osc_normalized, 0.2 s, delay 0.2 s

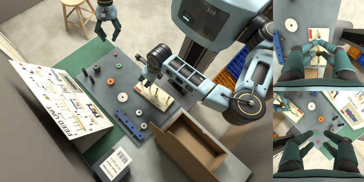R 399 -238 246, 25 28 -93, 74 -67 0, 25, tips 19 -20 131, 19 21 131, -19 21 131, -19 -21 131. L 374 -12 123, 2 -14 -99, -99 -11 0, 0, tips 19 6 130, 19 -7 130, -19 -15 131, -19 15 131. Base. Camera 673 217 847, -28 -28 -92, -73 69 1

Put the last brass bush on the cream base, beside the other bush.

[0.000, 0.000, 0.000, 0.000, 0.000, 0.000, 0.55, 0.000, 0.000, 0.000, 0.000, 0.000, 0.000, 0.000, 0.000, 0.000, 0.000, 0.000, 0.000, -0.001, -0.002, -0.096, 0.000, 0.000, 0.000, 1.00, 0.000, 0.000, 0.000, 0.000, 0.000, 0.000, 0.000, 0.000, 0.000, 0.000, 0.000, 0.000, 0.000, 0.000, 0.000]
